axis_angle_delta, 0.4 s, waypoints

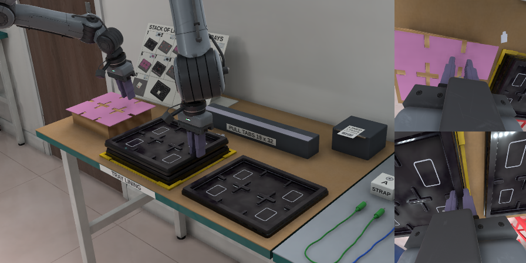R 170 -137 57, 0 0 -100, 0 -100 0, 15. L 268 300 102, 21 0 -98, 0 -100 0, 24. Base. Camera -727 -1087 732, 62 66 -42, 70 -71 -7

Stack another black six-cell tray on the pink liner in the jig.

right position: -0.1 -0.1 -0.9; rotation: 0.85 0.49 0.19 0.3; gripper: 0.0
left position: 0.0 0.0 0.0
base: 0.0 0.0 0.0
